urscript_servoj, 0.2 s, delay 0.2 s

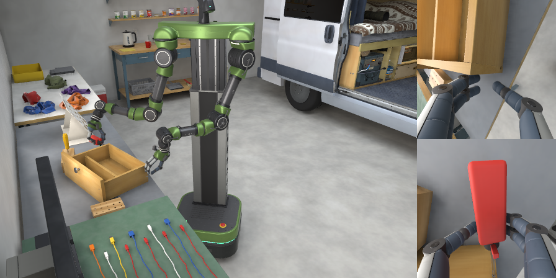R joints 89 12 88 37 -79 124, 160 -710 82, 6 3 -100, -85 53 -3, 34, tips 0 -21 141, 12 30 148, -12 30 148. L joints -47 19 75 13 -96 7, 448 -239 74, 34 -53 -78, -68 43 -59, 20, tips 0 19 146, 12 -20 147, -12 -18 147. Torso joints 660. Base. Camera 1976 387 1045, -89 -17 -43, -18 98 -1
servoj([1.5567, 0.2029, 1.5405, 0.6372, -1.3740, 2.1572]) # right
rq_move(186) # right
set_thumb([0.000, -0.021, 0.141]) # right
set_index([0.012, 0.030, 0.148]) # right
set_middle([-0.012, 0.030, 0.148]) # right
servoj([-0.8288, 0.3336, 1.3176, 0.2201, -1.6759, 0.1165]) # left
rq_move(214) # left
set_thumb([0.000, 0.019, 0.146]) # left
set_index([0.012, -0.020, 0.147]) # left
set_middle([-0.012, -0.018, 0.147]) # left
set_torso([0.660])
set_base([0.000, 0.000, 0.0000])

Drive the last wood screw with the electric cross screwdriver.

servoj([1.5909, 0.2395, 1.4998, 0.6354, -1.3934, 2.1307]) # right
rq_move(216) # right
set_thumb([0.000, 0.015, 0.121]) # right
set_index([0.012, -0.010, 0.129]) # right
set_middle([-0.012, -0.010, 0.130]) # right
servoj([-0.8236, 0.3322, 1.3201, 0.2184, -1.6798, 0.1055]) # left
rq_move(213) # left
set_index([0.012, -0.018, 0.147]) # left
